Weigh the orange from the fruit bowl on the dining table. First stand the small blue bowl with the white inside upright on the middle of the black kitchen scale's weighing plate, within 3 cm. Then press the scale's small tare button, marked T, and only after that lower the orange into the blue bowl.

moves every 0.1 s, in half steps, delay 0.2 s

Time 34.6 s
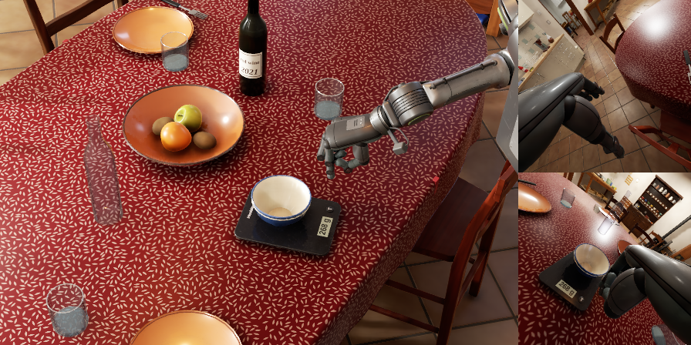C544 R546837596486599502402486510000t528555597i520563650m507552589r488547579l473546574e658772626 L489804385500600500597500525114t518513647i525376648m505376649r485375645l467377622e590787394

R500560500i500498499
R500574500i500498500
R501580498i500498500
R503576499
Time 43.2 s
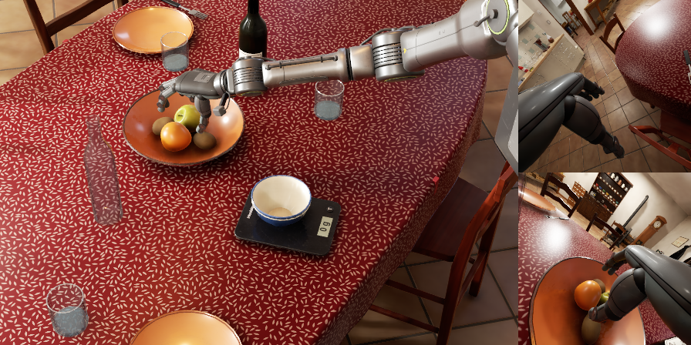C544 R457840647472595515416469544087t518503648i528608649m508608649r488548578l475547571e578776623 L489804385500600500597500525114t518513647i525376648m505376649r485375645l467377622e591788394

R492536503
R487556505
R486562506
R486558506
R489550504
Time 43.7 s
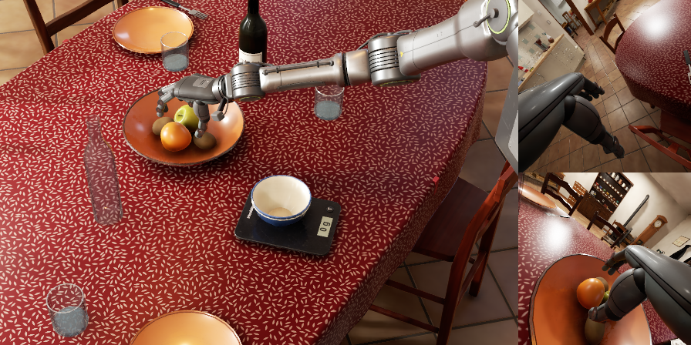C544 R456846648472595514416469544087t518503648i528608649m508608649r488548578l475547571e575777619 L489804385500600500597500525114t518513647i525376648m505376649r485375645l467377622e591788394

R494528504
R500512500
hold
Rt500502500i500497500m500498500
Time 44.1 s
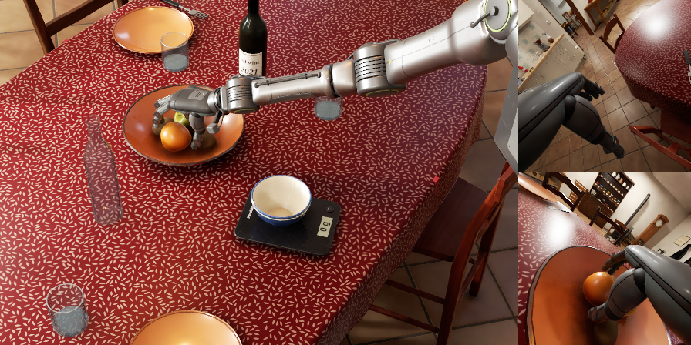C544 R453855649472595514416469544087t518503648i528608649m508608649r488548578l475547571e567778613 L489805385500600500597500525114t518513647i525376648m505376649r485375645l467377622e591788394

Rt500505500i500494500m500495500
Ri500494500
Rt500505500i500494500m500495500
Rt500504500i500494500m500495500
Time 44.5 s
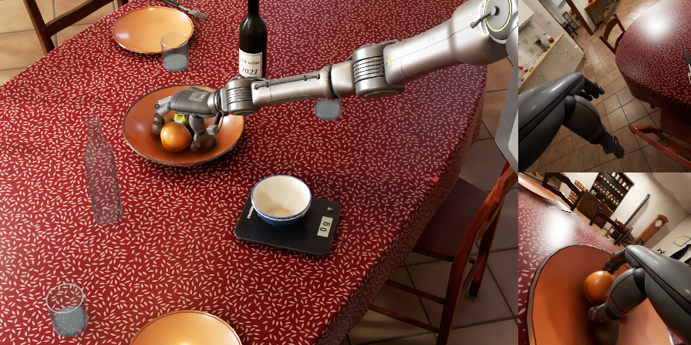C544 R453856649472595515416469544083t518505648i528605649m508607649r488548578l475547571e567778612 L489804385500600500597500525114t518513647i525376648m505376649r485375645l467377622e591788394

Rt500504500i500494500m500495500
Rt500504500i500495500m500495500
Rt500499500i501500500m500495500
Rt500499500i500501500m500495500
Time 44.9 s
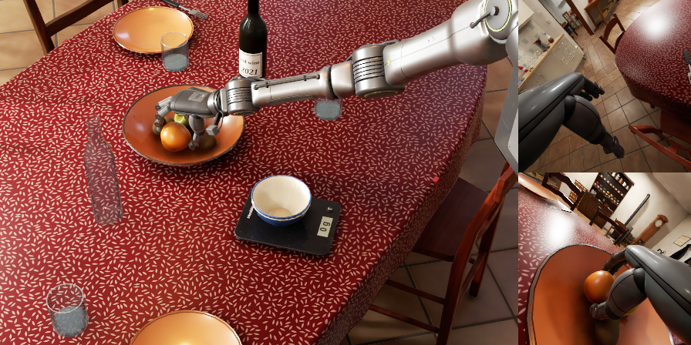C544 R453856649472595515416469544071t518510648i528598649m508601649r488548578l475547571e567778612 L489805385500600500597500525114t518513647i525376648m505376649r485375645l467377622e591788394

Rm500495500
Rt500505500i500498500m500499500
Rt500512500i500494500m500496499r500501498l500500498
Rt501519499i499491500m500493499r500500496l501500497
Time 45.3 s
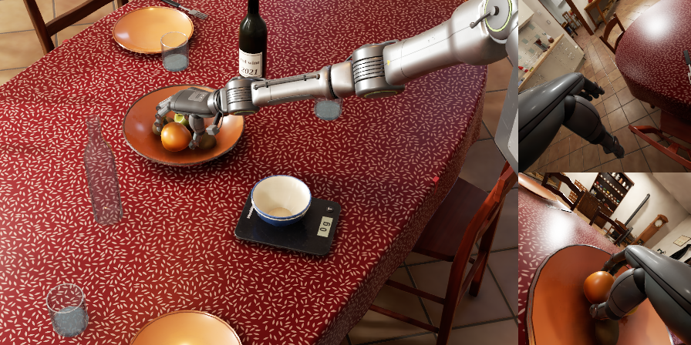C544 R453856649472595515416469544070t518510648i528598649m508596649r488548578l475547571e567778612 L489804385500600500597500525114t518513647i525376648m505376649r485375645l467377622e591788394

Rt501518498i499491499m500492498
Rt501519498i499490499m500490498r500500497l501501497
Rr500500497l501501497
Rr500501497
Rr500501497l500500497
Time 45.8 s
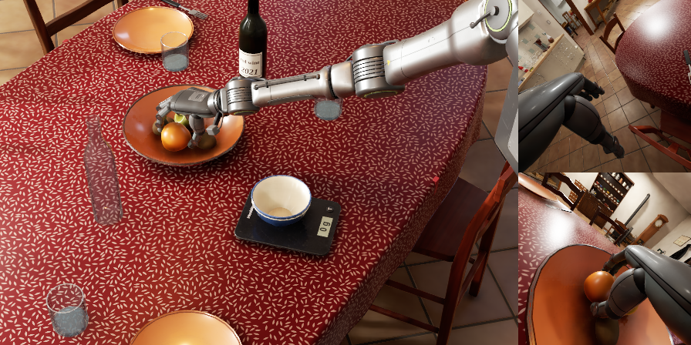C544 R453856649472595515416469544064t518513648i528595649m508594649r488548573l475548566e567778612 L489805385500600500597500525114t518513647i525376648m505376649r485375645l467377622e591788394

hold
Rr500501497l500501497
R503490499
R503470499500498500500r500501497l500501498
R504444497500496500500
R511414492500492500500
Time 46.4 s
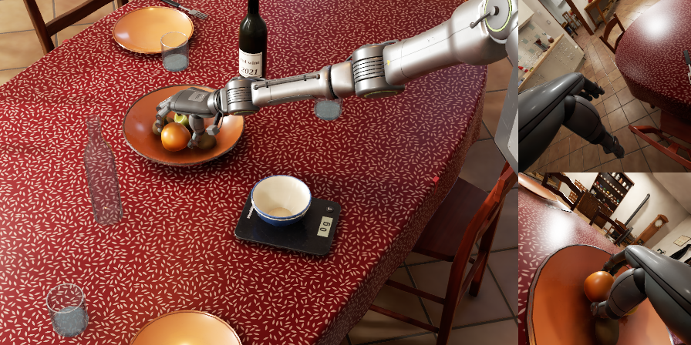C544 R453856649472595515416469544063t518514648i528595649m508594649r488549569l474549562e567778612 L489805385500600500597500525114t518513647i525376648m505376649r485375645l467377622e591788394

R519396483500488500500r500502499l500501499
R539398465500486500500
R557412445500486500500
R578438425498486499500
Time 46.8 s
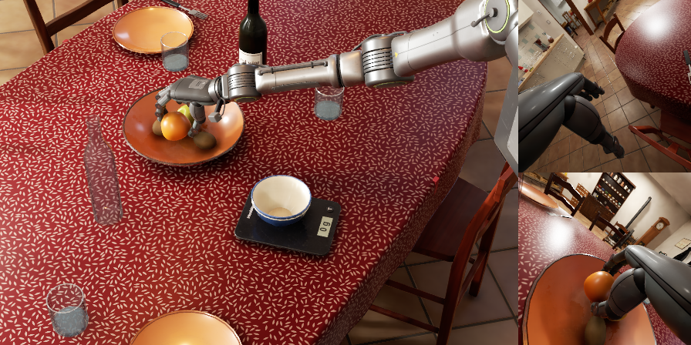C544 R454844648472595514414469541063t518514648i528595649m508594649r488550567l474549561e574776620 L489805385500600500597500525114t518513647i525376648m505376649r485375645l467377622e591788394

R589458412498486499500
R597476405498486499500
R600486402498486499500
R603490401498486499500
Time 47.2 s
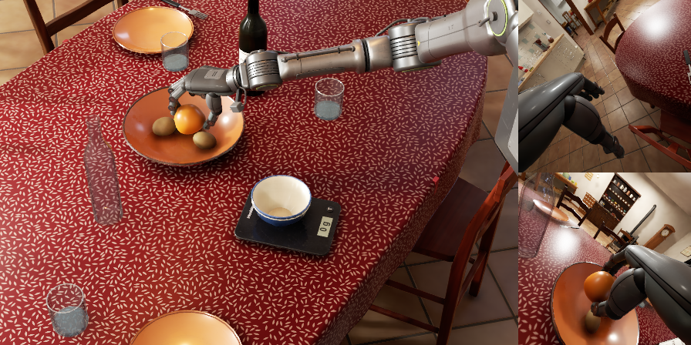C544 R465832637471595512411468534063t518514648i528595649m508594649r488551567l474550560e589774629 L489805385500600500597500525114t518513647i525376648m505376649r485375645l467377622e591788394

R603490401498486499500
R603490401498486499500
R602490403498486499500
R603490401498486499500
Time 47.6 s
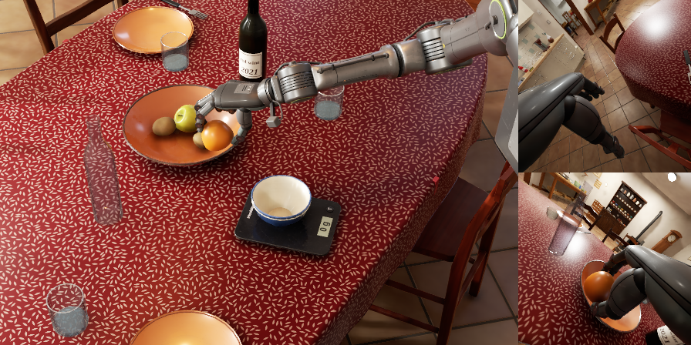C544 R482830620470595509409468526063t518514648i528595649m508594649r488551567l474550560e606777631 L489805385500600500597500525114t518513647i525376648m505376649r485375645l467377622e591788394

R603490401498486499500
R599492405498486499500
R594498410498488499500
R574512429498490499500
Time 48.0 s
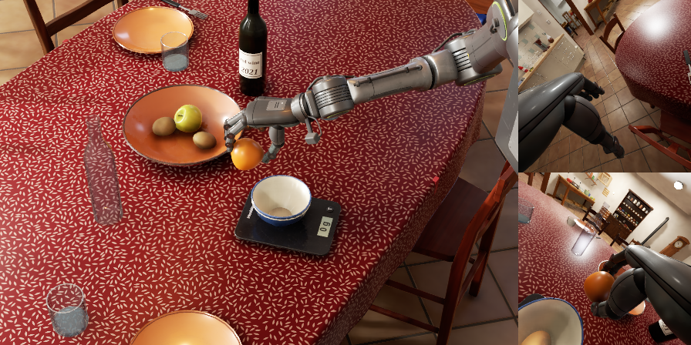C544 R500828603469595507407468519063t518514648i528595649m508594649r488551567l474550560e621781627 L489805385500600500597500525114t518513647i525376648m505376649r485375645l467377622e591788394

R549526453
R525528476
R509518491
hold
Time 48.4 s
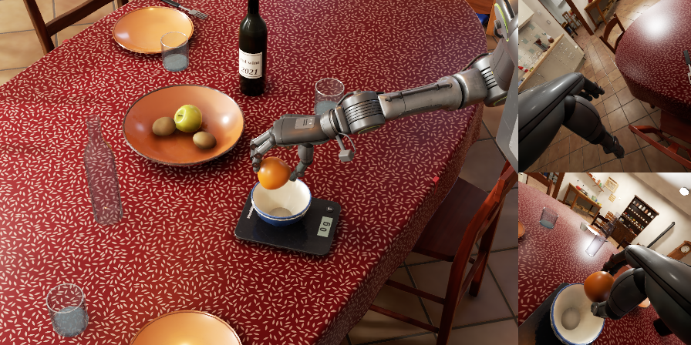C544 R513830590469595505406468514063t518514648i528595649m508594649r488551567l474550560e634787617 L489804385500600500597500525114t518513647i525376648m505376649r485375645l467377622e590787394

hold
hold
R504500497
R504514497
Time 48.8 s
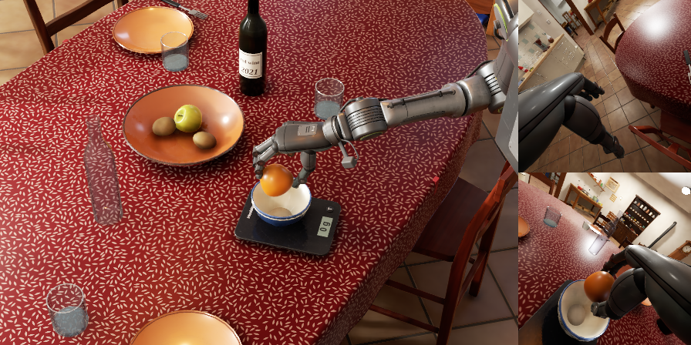C544 R514833589469595504406469513063t518514648i528595649m508594649r488551567l474550560e636788615 L489805385500600500597500525114t518513647i525376648m505376649r485375645l467377622e590787394

R503534499
R504550500
R504558500
R504554500
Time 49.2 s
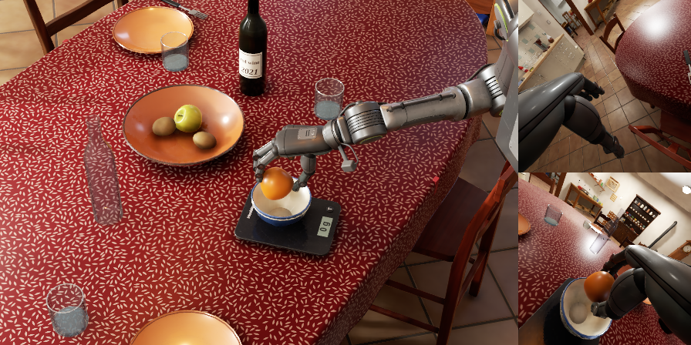C544 R514836589469595504406469513063t518514648i528595649m508594649r488551567l474550560e636789613 L489805385500600500597500525114t518513647i525376648m505376649r485375645l467377622e590788394

R504544500
R503532499
R503524499
R503520499
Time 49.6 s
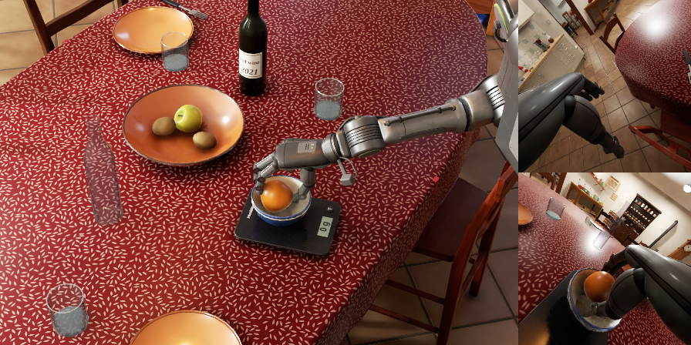C544 R514846589469595504406469513063t518514648i528595649m508594649r488551567l474550560e638792608 L489805385500600500597500525114t518513647i525376648m505376649r485375645l467377622e590788394

R503516499t501513499i500494500m499494499
R503510499t500504500i500498500m500498500
Rt500499500i500501500m500501500
hold
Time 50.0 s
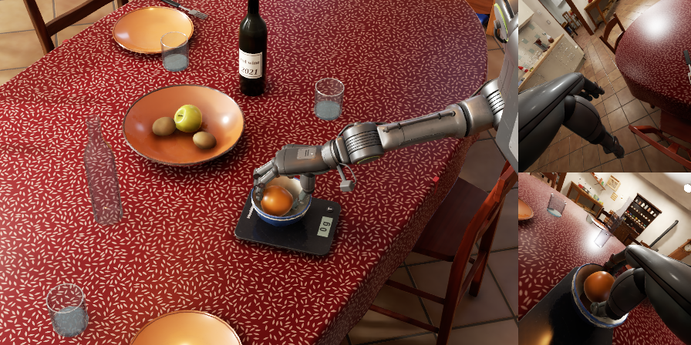C544 R514850589469595504406469513064t518513648i528595649m507594649r488551567l474550560e638793606 L489805385500600500597500525114t518513647i525376648m505376649r485375645l467377622e590787394

Ri500501500m500501500
Rt501500500i500501500m500501500
Rt500498500i500503500m500503500
Rm500502500
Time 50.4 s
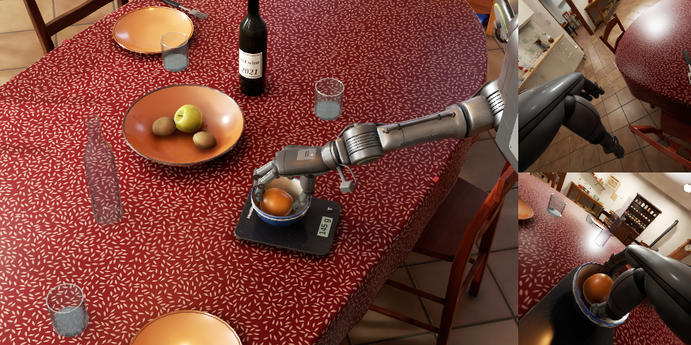C544 R514850589469595504406469513067t518511648i528596649m508596649r488551567l474550560e638794606 L489804385500600500597500525114t518513647i525376648m505376649r485375645l467377622e590787394

hold
hold
R503482499
R504462500t500498500i500502500m500502500
